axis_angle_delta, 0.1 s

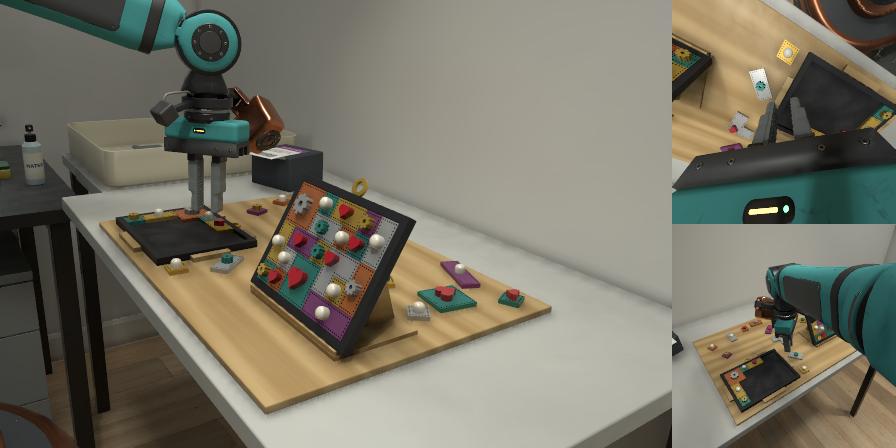R 446 -237 96, -6 -3 -100, -48 88 0, 20. Camera -31 -959 354, 68 66 -32, 70 -71 3

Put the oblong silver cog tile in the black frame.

position: 0.1 -3.9 -2.3; rotation: 0.42 -0.86 -0.28 3.6
